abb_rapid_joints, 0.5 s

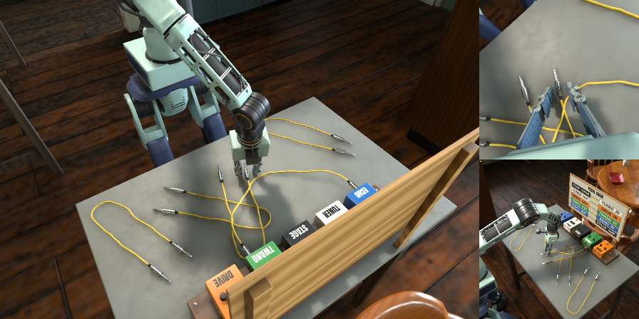R joints 30 55 39 98 -35 51 -132, 498 5 24, -17 8 -98, 40 92 0, 34. Torso joints 390. Base. Camera 1004 -338 769, -56 35 -75, 55 83 -2
MoveAbsJ [29.5,54.6,38.5,97.9,-35.0,51.1,-132.1], vmax, fine, tool0;
g_MoveTo 34.2;
Set_torso [390.4];
Set_base [0.0,0.0,0.0];

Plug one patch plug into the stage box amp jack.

MoveAbsJ [29.5,54.5,38.4,98.0,-35.2,50.8,-132.0], vmax, fine, tool0;
g_MoveTo 0.2;
Set_base [0.2,0.0,0.0];
